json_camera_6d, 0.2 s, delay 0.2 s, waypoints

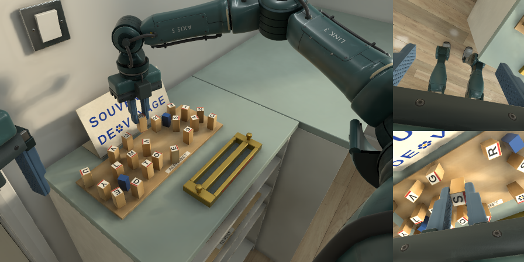R -141 -37 724, -2 76 65, 80 -38 47, 19. L -207 99 296, -3 75 66, 39 -60 70, 110. Base. Camera 558, 3 -75 -66
{"right": {"position": [-0.141, -0.037, 0.724], "rotation": [-0.604, -0.529, 0.596, 0.797, -0.381, 0.470], "gripper": 0.019}, "left": {"position": [-0.207, 0.099, 0.296], "rotation": [-0.922, -0.272, 0.274, 0.386, -0.600, 0.701], "gripper": 0.110}, "base": [0.000, 0.000, 0.000]}

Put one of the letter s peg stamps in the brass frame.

{"right": {"position": [-0.071, -0.011, 0.681], "rotation": [-0.045, -0.654, 0.755, 0.999, -0.011, 0.050], "gripper": 0.014}, "left": {"position": [-0.207, 0.099, 0.296], "rotation": [-0.922, -0.272, 0.274, 0.385, -0.600, 0.701], "gripper": 0.110}, "base": [0.000, 0.000, 0.000]}
